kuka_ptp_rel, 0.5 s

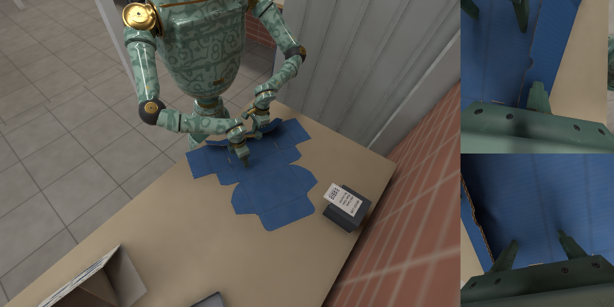R joints 60 24 -85 82 86 -80 2, 457 -77 16, 3 17 -99, 98 -18 0, 80. L joints 50 23 -75 98 85 -101 2, 381 43 44, -2 -14 -99, -99 16 0, 0. Torso joints 387. Base. Camera 916 -411 836, -50 30 -81, 54 84 -2

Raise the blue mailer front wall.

R: PTP_REL {A1 0.02, A2 0.02, A3 -0.01, A4 0.08, A5 -0.01, A6 -0.04, A7 0.08}
R: GRIP(80.0)
L: PTP_REL {A1 -0.20, A2 -0.02, A3 0.00, A4 -0.32, A5 -0.33, A6 0.36, A7 -0.41}
